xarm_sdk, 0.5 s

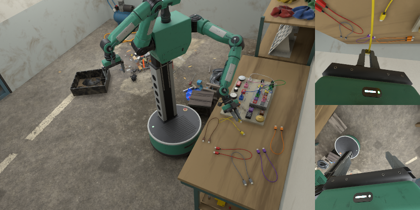R 262 -539 509, 0 0 -100, 0 -100 0, 110. L 807 41 164, 79 0 -62, 0 100 0, 15. Base. Camera 1621 -906 1471, -66 31 -68, 52 85 -12
right.set_servo_cartesian([261.6, -539.3, 508.8, -179.9, 0.2, 0.0])
right.set_gripper_position(850)
left.set_servo_cartesian([806.6, 41.3, 164.3, 179.8, 51.9, 179.6])
left.set_gripper_position(114)
base.move(0.0, 0.0, 0.0)

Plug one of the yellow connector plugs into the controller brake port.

right.set_servo_cartesian([261.8, -539.2, 509.0, -180.0, 0.1, 0.0])
left.set_servo_cartesian([794.1, 41.0, 315.4, 179.8, 51.9, 179.6])
left.set_gripper_position(0)
base.move(0.0, -0.1, 0.0)
